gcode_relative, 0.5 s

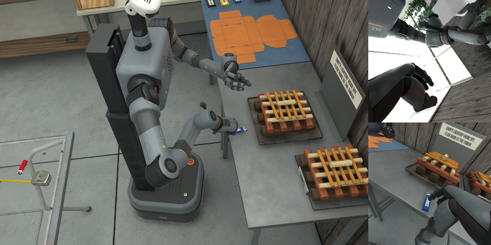R 384 -78 866, -10 23 -97, 96 29 -3, 61, tips 17 -7 123, 28 98 125, 6 44 75, -13 40 67. L 455 -23 1107, 75 -64 17, 65 69 -30, 25, tips 17 -26 123, 25 -68 125, 6 -68 124, -13 -40 67. Base. Camera 430 -1026 2100, -16 61 -77, 99 14 -9

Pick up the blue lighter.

T1 G91 G1 X50.1 Y17.2 Z6.6 A0.0 B0.0 C0.0 S61.5
T2 G91 G1 X-0.2 Y-0.1 Z0.3
